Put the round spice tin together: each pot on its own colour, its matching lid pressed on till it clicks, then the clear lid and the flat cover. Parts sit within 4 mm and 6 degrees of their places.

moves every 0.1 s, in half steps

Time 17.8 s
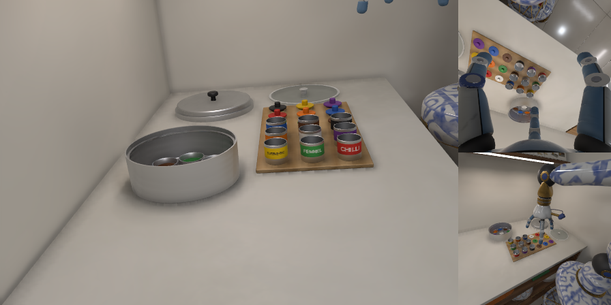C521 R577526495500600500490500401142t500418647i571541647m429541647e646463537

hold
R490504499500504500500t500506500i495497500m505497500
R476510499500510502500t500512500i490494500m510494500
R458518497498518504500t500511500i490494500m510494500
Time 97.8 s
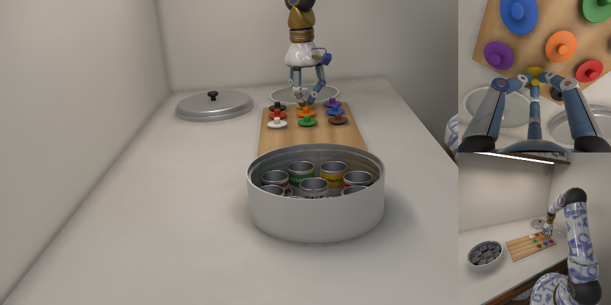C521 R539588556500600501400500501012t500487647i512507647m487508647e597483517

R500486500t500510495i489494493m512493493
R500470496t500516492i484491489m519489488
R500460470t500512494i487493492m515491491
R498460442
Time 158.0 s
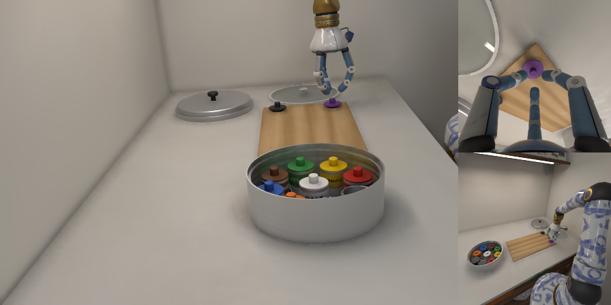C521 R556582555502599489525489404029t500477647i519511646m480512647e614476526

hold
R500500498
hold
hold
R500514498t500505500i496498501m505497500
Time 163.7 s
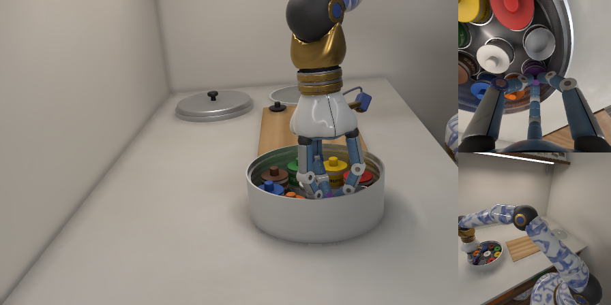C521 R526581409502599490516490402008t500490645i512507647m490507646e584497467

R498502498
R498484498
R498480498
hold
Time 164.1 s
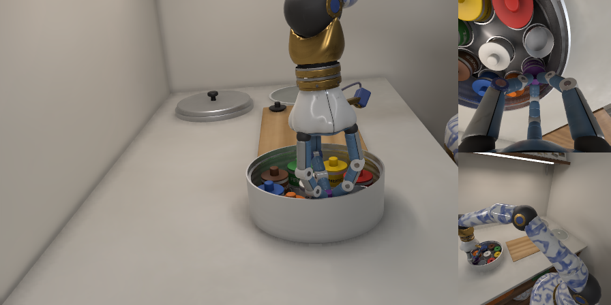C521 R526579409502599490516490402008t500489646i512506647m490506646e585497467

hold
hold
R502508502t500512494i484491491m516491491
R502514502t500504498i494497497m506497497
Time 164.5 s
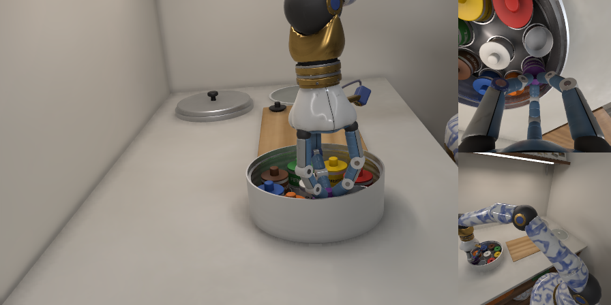C521 R526579409502599490516490402009t500489646i512506647m489506647e585497467

R500510502t500499500i501500500m499500500
Rt500499500i501501500m499500500
R500498500t500498500i501501500m499501500
R500494500t500498499i501501499m499501499
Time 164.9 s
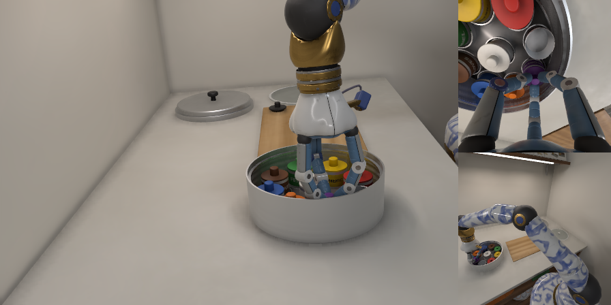C521 R526581409502599490516490402013t500486646i514508647m487507647e584497467

R500484502t500494499i504502499m495503499
R500474504t500492500i506504499m493504499
R499464514t500493501
R498460530
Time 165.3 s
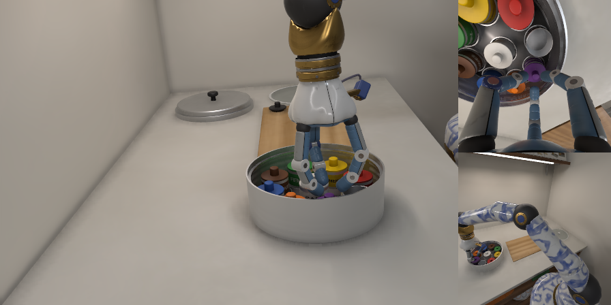C521 R526576410502599490516490402026t500479646i518511646m482510646e585495468

R498470564500498500500m498501501
R496486592
R495494610500496500500
R495498612
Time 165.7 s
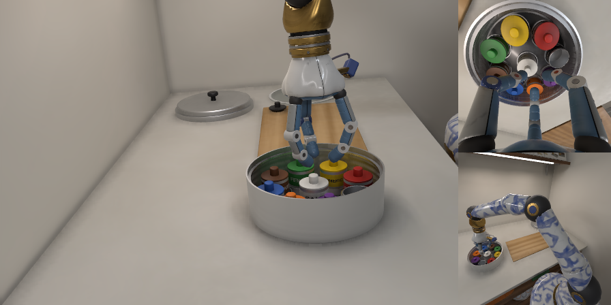C521 R525572428502599490518489402030t500477647i520512646m480511647e589487479

R495500612500496500500e521472551
R495500610
R495500612500496498500
R495500612502496498500
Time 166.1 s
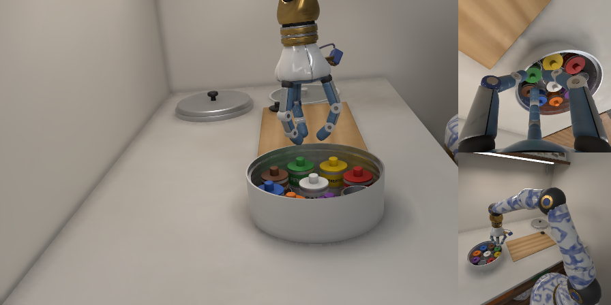C521 R525572451502599489521489403030t500477647i520512646m480511647e593482490

R493502610502496498500
R495506610500496500500
R493508612500496500500
R495510612502496500500
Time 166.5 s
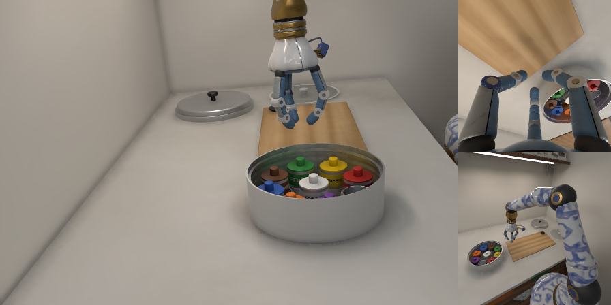C521 R524573475502599489523489403030t500477647i520512646m480511647e596480500

R493512610502496500500
R495512610500496500500
R495512610500496500500
R493512610502496500500
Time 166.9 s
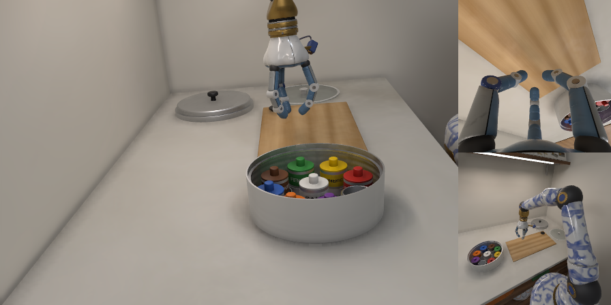C521 R523575499503599489526489404030t500477647i520512646m480511647e597481509

R493512610502496500500
R495514612500496500500
R495512612500496500500
R495512610
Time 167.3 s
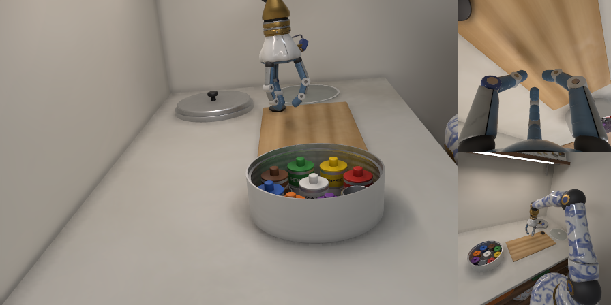C521 R523578522503599489529489405030t500477647i520512646m480511647e595485519

R493512608502496500500
R493512610
R494512606500496502500
R496512596
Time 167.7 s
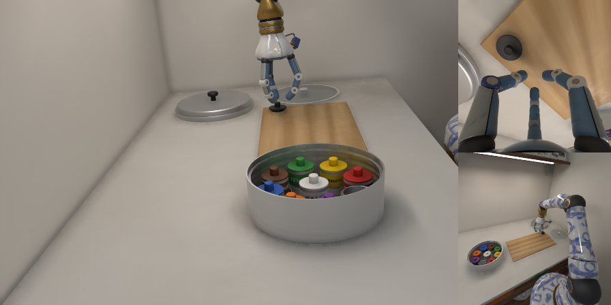C521 R522581545503599489532489406030t500477647i520512646m480511647e593492529

R497508576
R497506556502498500500
R498504530
hold
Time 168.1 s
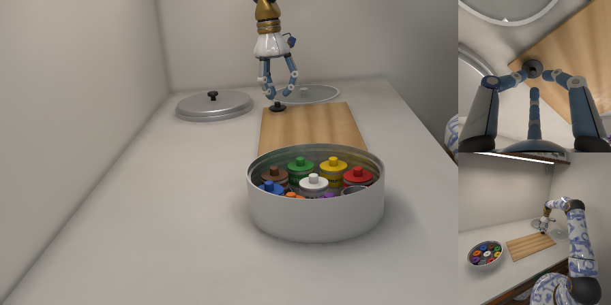C521 R521582558503599490533489406030t500477647i520512646m480511647e592497535

hold
hold
R502512502t500503500i499499501m503498500
R502524502t500505500i497498501m505497500
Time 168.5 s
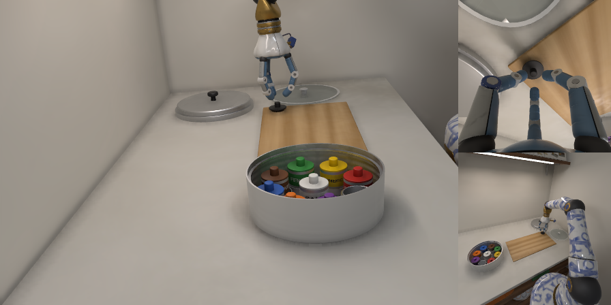C521 R522583558503599490533489406029t500478647i520512646m480511647e592497535

R500530502t500505500i496498500
R500526500t500505500i495497500m505497500
Rt500505500i495497500m505497500
R500504500t500505500i495497500m505497500
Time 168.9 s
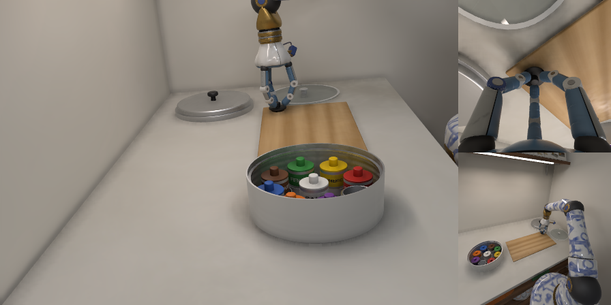C521 R522588558503599490533489406016t500485647i515509647m486508647e591499535

Rt500505500i495497499m506497499
Rt500505500i495497499m502499499
Rt500503498i494497497m506496496
R500500498t500509494i487492492m514492491
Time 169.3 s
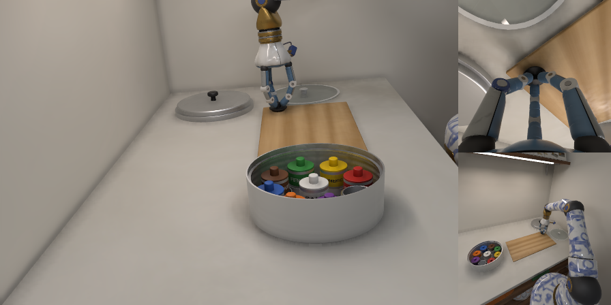C521 R522588558503599490533490406011t500488647i512508647m488507647e591499535

R500488494t500514491i480488486m521488486
R503474486t500515491m521488486
R507470458500496500500
R510474428500492500500t500514492m520489487
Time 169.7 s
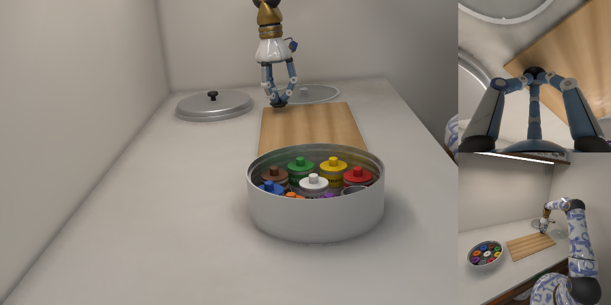C521 R522584554503599490534490407008t500489646i511507646m489506646e592496533

R512478405500490500500
R514480395500488498500
R515480391500488498500
R515482391500486500500
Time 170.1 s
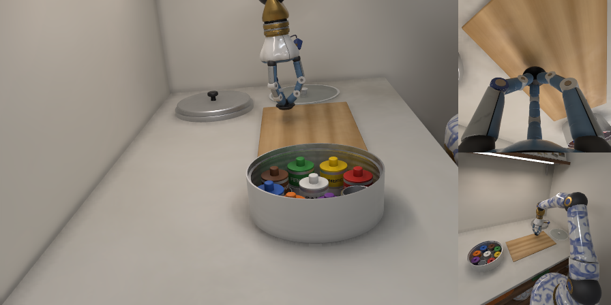C521 R525580533504600491541490410008t500489646i511507646m490506646e596487524

R515482391500486500500
R515484393498486498500
R515482393498486498500
R515482393500486500500
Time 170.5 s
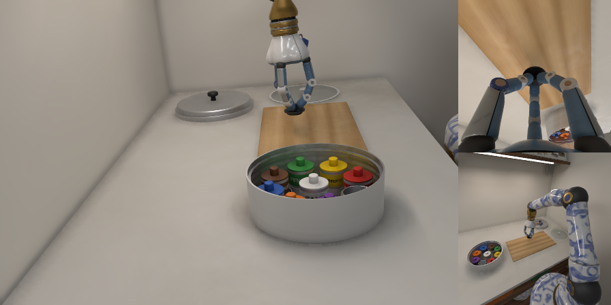C521 R527577510505600491551490414008t500489646i511507646m490506646e598481515

R515482391500484500500
R515484391498484498500
R515484391498484498500
R515482393498486500500
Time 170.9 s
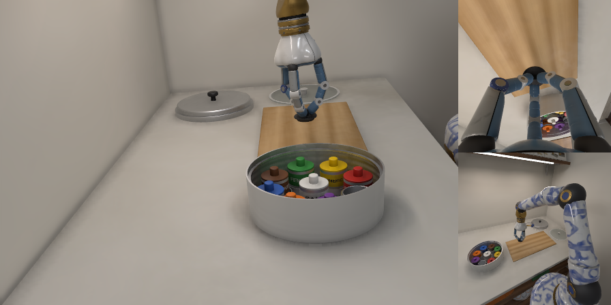C521 R530574489506599492559490420008t500489646i511506646m490506646e599479506

R515484391500486500500
R515486393500486500500
R515490391498484500500
R515494391498484500500
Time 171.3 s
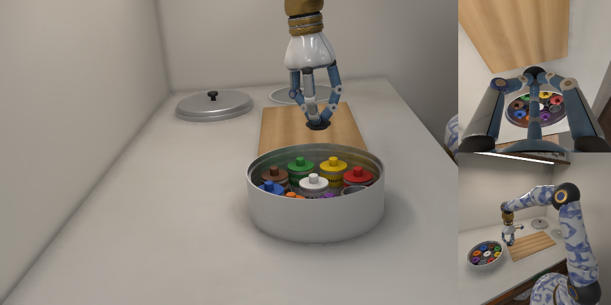C521 R533570463507600493568490428008t500489646i511506646m490506646e598479498

R515498391500486500500
R513498389500488500500
R515498391498488500500
R515500393498486500500
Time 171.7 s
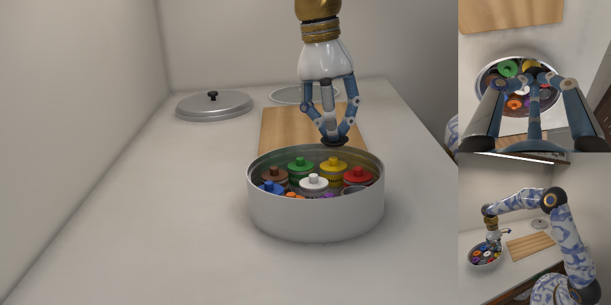C521 R535570440508599494575490435008t500489646i511506646m490506646e593482488

R514500397498488500500
R512500405498490500500
R511498425500492502500
R507500444500494502500
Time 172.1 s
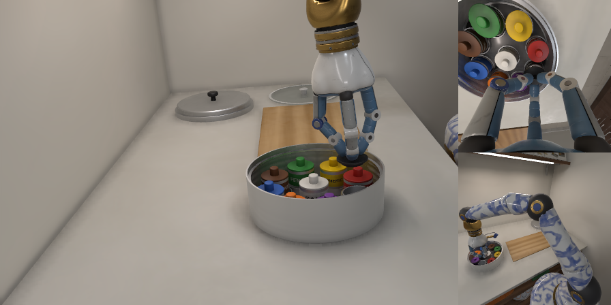C521 R537570420509599495580490441008t500489646i511506646m490506646e589488478

R504500470
hold
R500498500498500500500
hold
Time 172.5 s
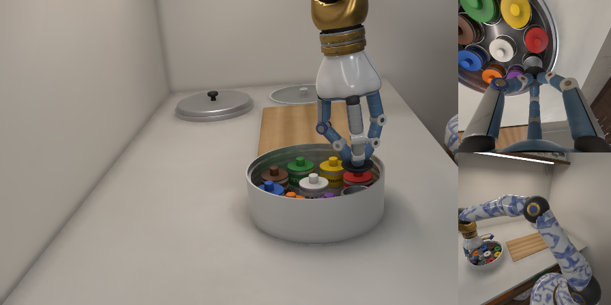C521 R538570416508599494581490442008t500489646i511506646m490506646e589489476

R500502502
R502522502
R502544502
R502548502
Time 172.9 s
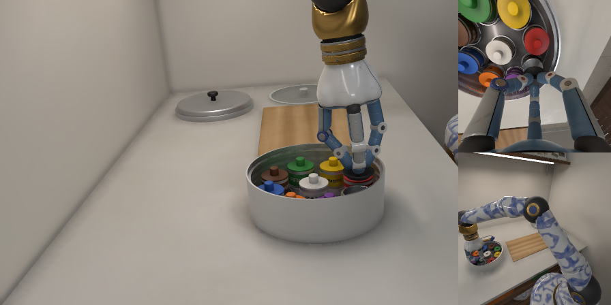C521 R538573416509599494581490442008t500489646i511506646m490506646e588490476

R500538502
R500528502
R500522500
R502522500
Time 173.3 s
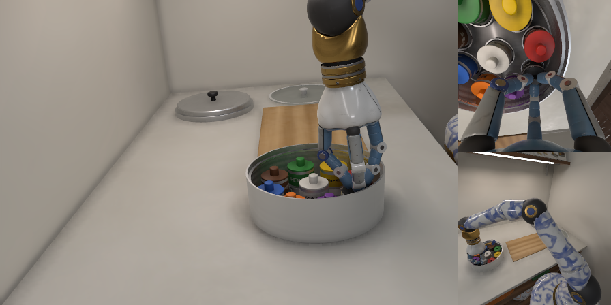C521 R538581416509599494581490442008t500489645i511507646m490506646e586492475

R502524500
R502524498
R502518498
R502500498
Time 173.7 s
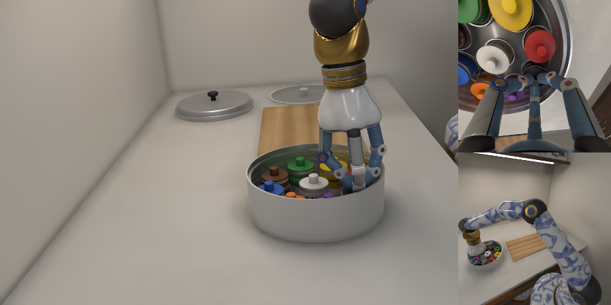C521 R538582416508600494581490442008t500489645i511507646m490506646e586492475

R502482498
R500480498
R500486500
hold
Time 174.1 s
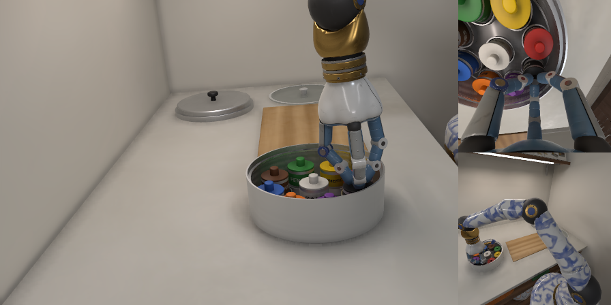C521 R538579416508599494581490442008t500489645i512506646m490506646e587491475

hold
hold
R500506502t500508496i490494494m510494494
R500514502t500499500i499500500m501500500
R500512502i501500500m499500500
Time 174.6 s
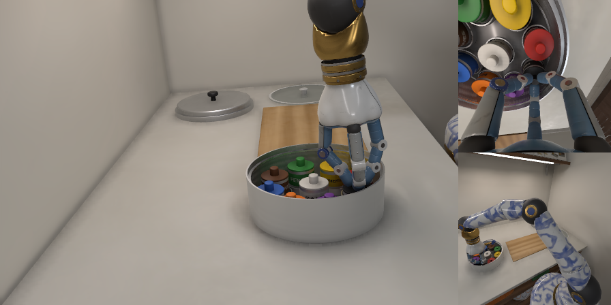C521 R538580416509599494581490442010t500488646i512507646m489506646e586491475

Rt500499500i501501500m499501500
R500496502t500499499i501501499m499501499
R500492502t500498499i502501499m498501499
R500484500t500491500i507504500m492505500
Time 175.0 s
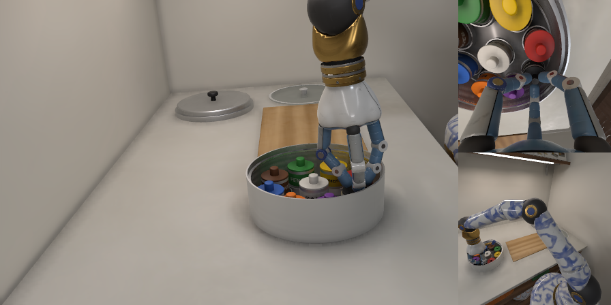C521 R538580417508599494581490442014t500486645i514508646m487507646e586491475

R500474502t500488501i509505500m490506500
R499464514i508505501m491505501
R500462532500504500500t500495501
R502472562502508500500
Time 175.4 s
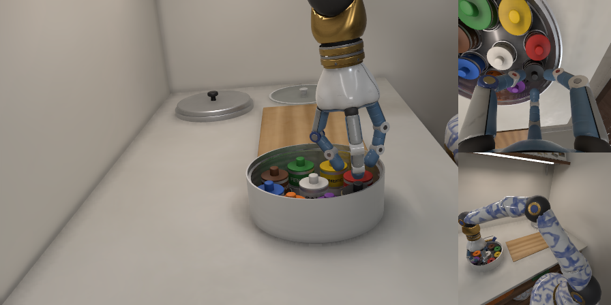C521 R538574420508599494580490441036t500474646i523513646m478513647e589488478

R503486590502510500500
R502494606502512500500t500499500
R501498610502514500500
R501500610504514500500
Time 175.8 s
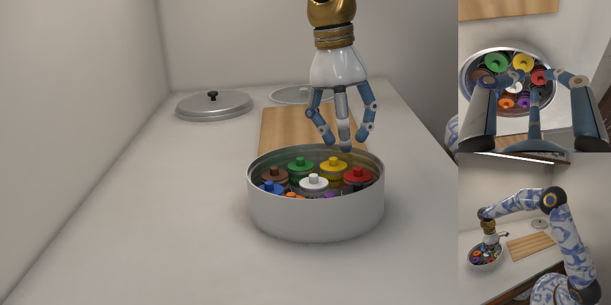C521 R539572440507600494575491434038t500473646i523513647m477513647e596480489

R503500610504514498500
R503502610502514500500
R501504610502516500500
R501506610504516500500
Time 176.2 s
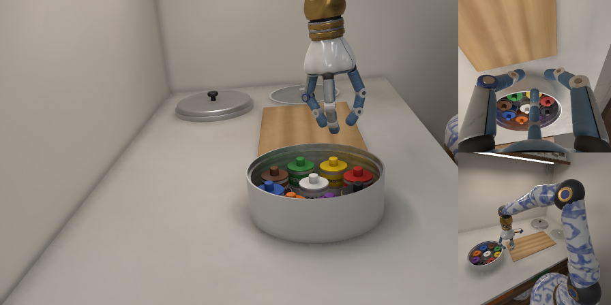C521 R540572464506600494567492426038t500473646i523514647m477513647e603475498

R501508608504516500500
R503510608504516500500
R503510610504516500500
R501510610502516500500
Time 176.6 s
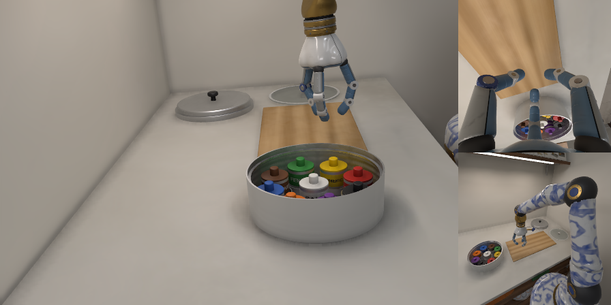C521 R540574484505600496559494420038t500473646i523514647m477513647e608473505

R501508608502516500500
R501508608504516500500
R501510608504516500500
R501510610502516500500
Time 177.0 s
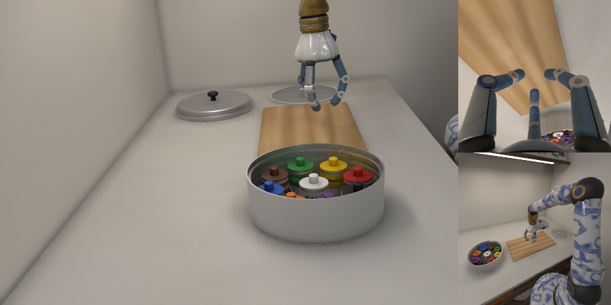C521 R541576510504600497548495412038t500473646i523514647m477513647e609473511

R501510610502516502500
R503510608504516502500
R503510608504516502500
R501510610502518502500
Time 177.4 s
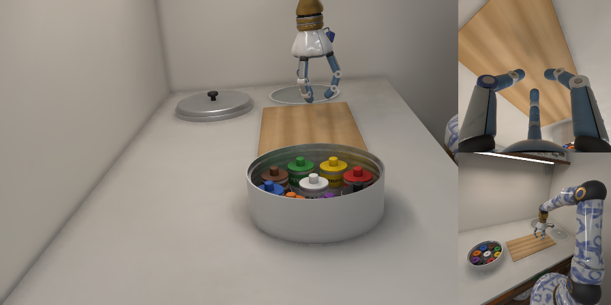C521 R542579534503600497537496407038t500473646i523514647m477513647e609476519

R501510610502516502500
R501510608504516500500
R501510608504516500500
R501510608502516502500
